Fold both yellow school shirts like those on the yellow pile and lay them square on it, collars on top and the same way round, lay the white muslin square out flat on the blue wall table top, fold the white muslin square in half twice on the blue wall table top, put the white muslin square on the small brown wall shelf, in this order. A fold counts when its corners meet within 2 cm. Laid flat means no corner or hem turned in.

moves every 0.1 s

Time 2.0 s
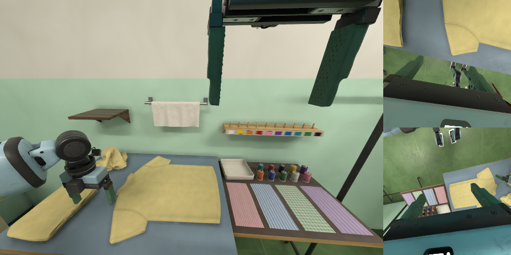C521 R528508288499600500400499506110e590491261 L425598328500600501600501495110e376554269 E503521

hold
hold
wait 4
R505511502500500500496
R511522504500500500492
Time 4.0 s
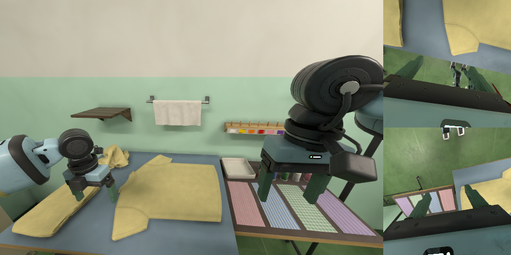C521 R555561298500600500400500506082e622518263 L425597329500600501600501494110e376554270 E504522

R520540508e516521496
R519538507500500500496
R518535507
R516532506500500500496
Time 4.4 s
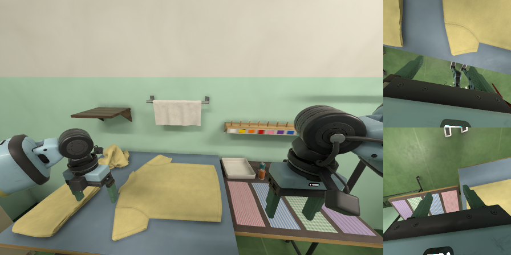C521 R563578301500600500400500506074e629528262 L425597329500600501600500494110e376554270 E504522

R514529505
R512524505
R507514503
hold
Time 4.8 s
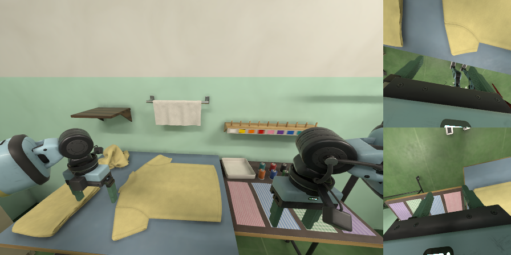C521 R568588303500600500400500506070e632534261 L425597329500600501600501494110e376554270 E504522

R500500500
hold
E501503
E510519
E526548
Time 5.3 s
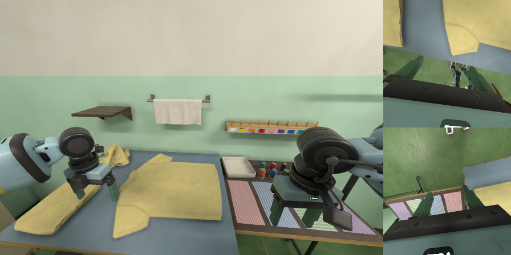C522 R569588303500600500400500507070e632533259 L426597330500600501600501493110e377553271 E504523

E543579
E553597
E552595
E540571
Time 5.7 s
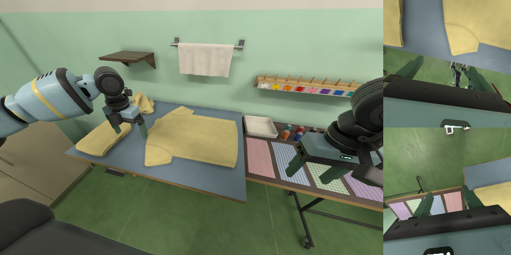C543 R583580291500600500404500527070e636525236 L448589346500600501596501474110e388545298 E516544

hold
hold
hold
hold
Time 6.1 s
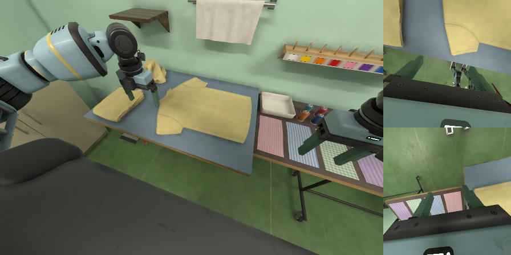C551 R587577287500600500406500534070e637522228 L458586351500600501594501466110e394543309 E520552

hold
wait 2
B502502500
B507506500
B515513500
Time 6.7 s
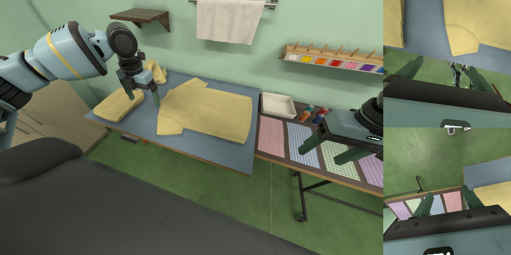C551 R587577287500600500406500534070e637523228 L457586352500600501594501466110e394543309 E520552

B522519500
B529525500
B534530500
B537532500
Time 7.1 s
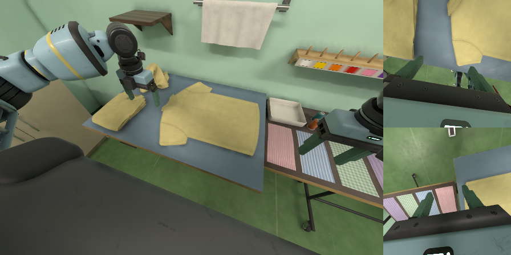C551 R587577287500600500406500534070e637522225 L457586351500600501594501466110e395543306 E520552

B538533500
B538533500
B536532500
B533529500
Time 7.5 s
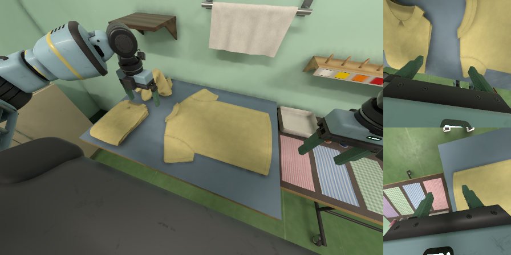C551 R587577286500600500406500534070e638522225 L458586351500600501594500466110e395542306 E520552

B528524499
B522519499
B514513500
B507506501
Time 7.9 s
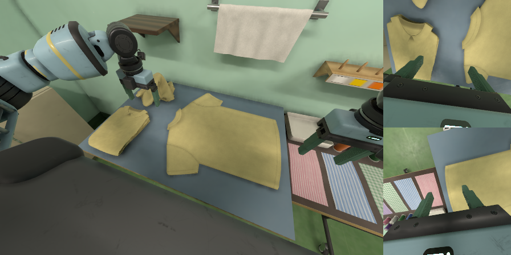C551 R587577286500600500406500534070e637522226 L458586351500600501594500466110e394542307 E520552

hold
hold
hold
hold
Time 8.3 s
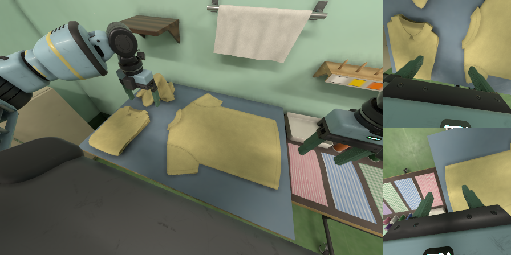C551 R587577287500600500406500534070e636522228 L457586351500600501594501466110e394543309 E520552

hold
hold
hold
R497504499500500500497 L513501480500497500490
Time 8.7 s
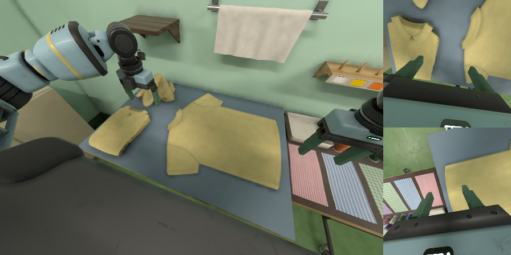C551 R587577287500600500406500534069e636522228 L458586351500600501594501467110e394543309 E520552

R494508498500500500493 L526503461500494500480
R493512497 L530505455500494500500
R493515497500500500497 L528508457499494500487
R493518497 L526511459499493500500
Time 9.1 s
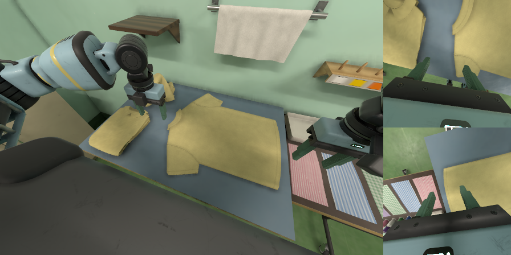C551 R584583285500600500406500534060e636524229 L471589332499600501597501476080e396544310 E520552

R494519498500500500497 L525513461499493500490e512502508
R494521498 L523514463499494500500
R494524498500500500496 L521516465499494500490
R494526498 L519519467499493500500
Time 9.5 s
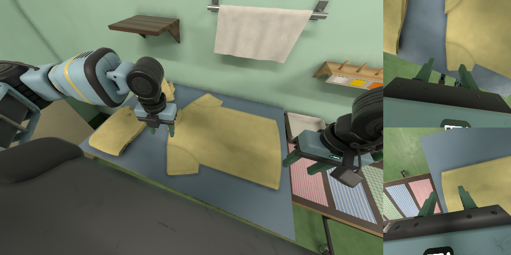C551 R581593284500600500406500534053e636528231 L481596316499600501599501486060e403546314 E520552

R495526499501500500497e499508505 L517520469499493499490
R495527499 L516520471500494499500
R495528499 L514522472500494500500
R496532499 L512527475499494500500
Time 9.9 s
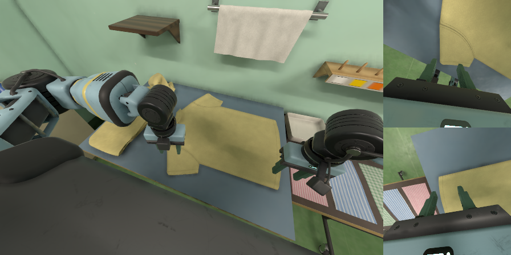C551 R579605284500600500406500534050e636533234 L487605304500600500600500496050e411552317 E520552

R496536500500500500496 L510533477499494500496
R496540500e497519509 L509540479500494500500
R496540500e496518509 L507541482500494500500
R498526499e498511505 L504526489
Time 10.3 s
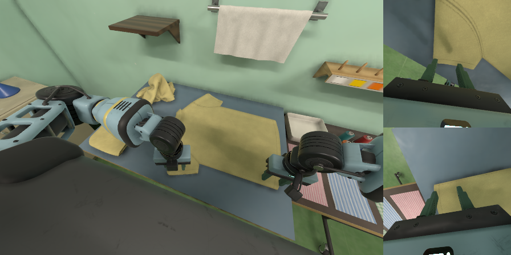C551 R578622284501600500406501534046e634541238 L491622295499600500600501505046e417562318 E520552

hold
hold
hold
R500503501 L501503501
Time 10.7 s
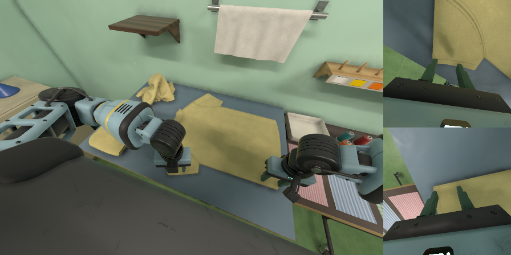C551 R578623284500600500406500534046e634542239 L491623295500600500600500505046e417564318 E520552

R500506501 L502506501
R500507500 L502508500
R500508500 L502508500
R499509500 L503508501e503501501
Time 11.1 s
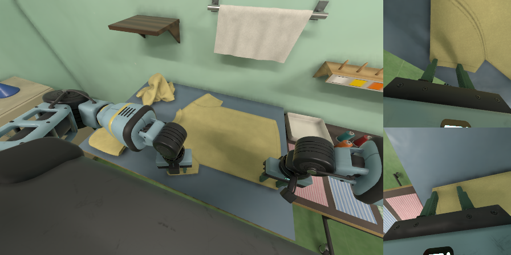C551 R578626284501600500406500534046e634543239 L492626295500600500600500505046e418565317 E520552

R499508500500500501497 L503508501500500500497
R500507500 L502508501
R500506500 L502507500
R500504500
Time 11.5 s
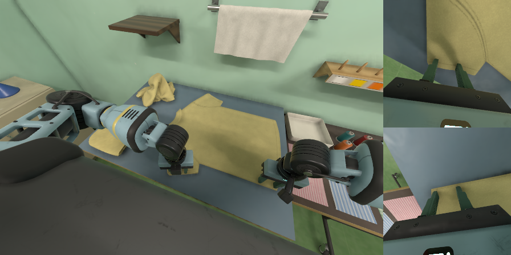C551 R578629284500600500406500534043e634545240 L493628296500600500600500505043e419566318 E520552

hold
hold
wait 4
R500502501
hold
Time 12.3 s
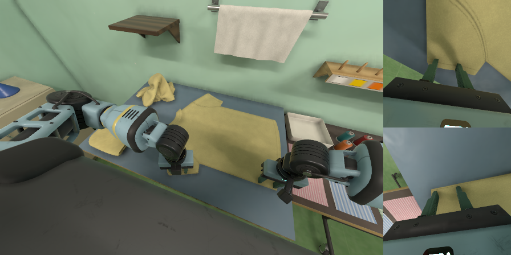C551 R578629284500600500406500534043e634546240 L493628296500600500600500505043e420566318 E520552

R500502500 L500502501
hold
R500502500
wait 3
R500502500500500500493 L500502500500500500493
hold
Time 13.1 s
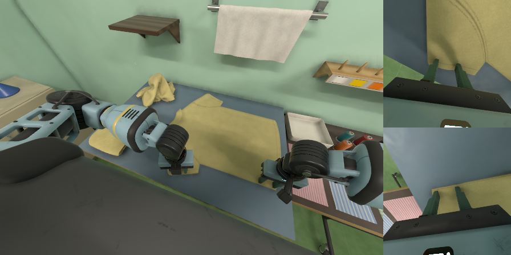C551 R578629284500600500406500534036e633546240 L493628296500600500600500505036e419566318 E520552

hold
hold
R500502500500500500493 L499502500500500500494
hold
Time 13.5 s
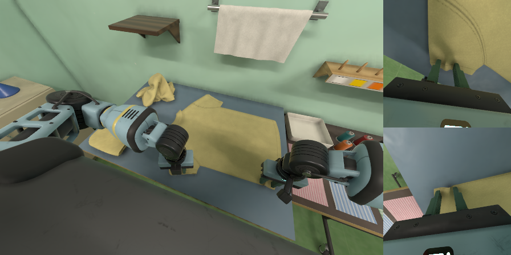C551 R578629284500600501406500534030e633546240 L493628296500600500600500505030e419566318 E520552

hold
hold
R500502500499500500494 L499502500500500501493
hold
hold
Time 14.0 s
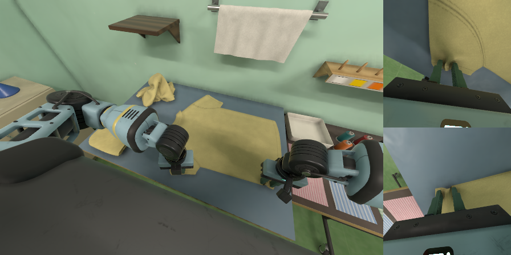C551 R577629284500600500406500534024e633546240 L493628296500600500600500505023e419566318 E520552

hold
R501502500500500500493 L500502500500500500494
hold
hold
hold
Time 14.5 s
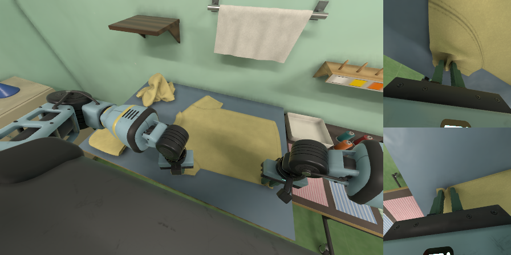C551 R577629284500600500406500534017e633546240 L493628296500600500600500505017e420566318 E520552

R500502499500500500494 L499502500500500500493
hold
hold
hold
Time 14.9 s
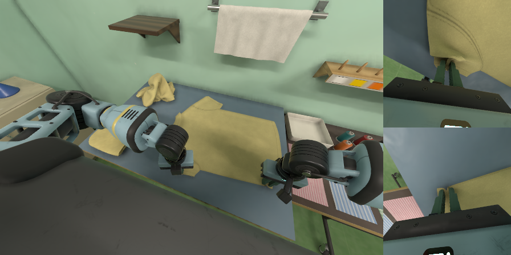C551 R577629284500600500406500534012e633546240 L493628296501600500600499504011e419566318 E520552

R501502500499500500495 L499502500500499501496
hold
L499502500500500501503
hold
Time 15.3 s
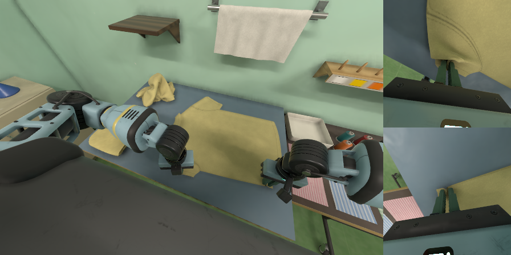C551 R577629284500600500406500534009e633546240 L493628296500600500600500505007e420566318 E520552

L499502501500500500495
hold
hold
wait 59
R501499500499499500500 L499495501499501501500
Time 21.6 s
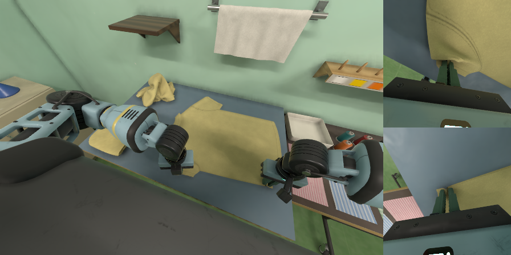C551 R577629284500600500406500534009e633546240 L494628296501600500600499505003e419566318 E520552

R501495500498499500500 L500488503499503501500
R502492501497500501500 L501482505499504501500
R502490502497500501500 L501480505499504501500
R502490503496500501500 L502479507498504501500
